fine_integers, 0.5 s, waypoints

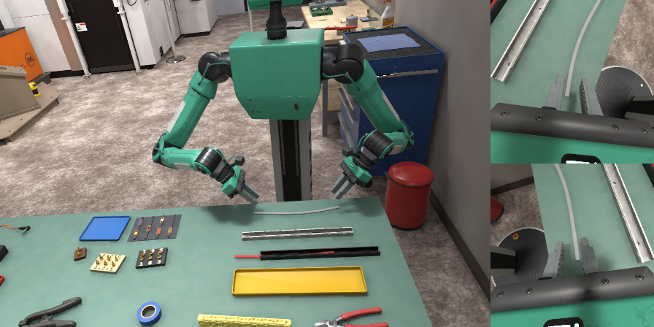R 444 -35 68, -7 66 -75, 99 10 0, 24. L 383 234 67, 28 -59 -76, -90 -43 0, 24. Camera 1363 268 833, -80 -28 -54, -25 96 -12
44444,-3475,6845,-16933,-18732,-6452,2404,38268,23356,6706,22386,-14072,8228,2394

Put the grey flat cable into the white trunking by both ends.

44581,-2938,1798,-17025,-18901,-6214,2404,38622,23090,1914,22617,-14068,8002,2394
